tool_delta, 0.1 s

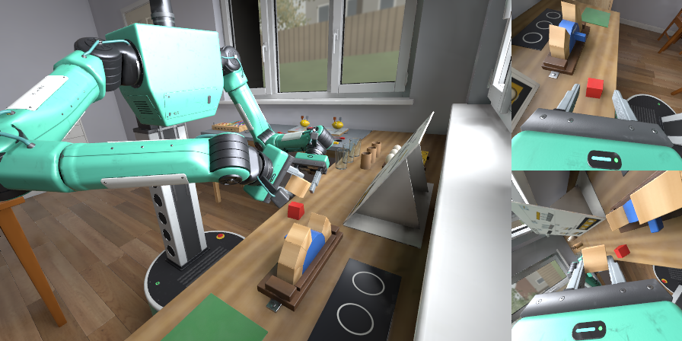R 69 245 522, 60 54 58, -54 82 -20, 39. L 121 349 713, -46 57 -68, -83 0 56, 64. Base. Camera 430, -3 37 93, 100 8 0

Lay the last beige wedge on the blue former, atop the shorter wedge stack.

R508503503497501518490 L500500500 B500500500
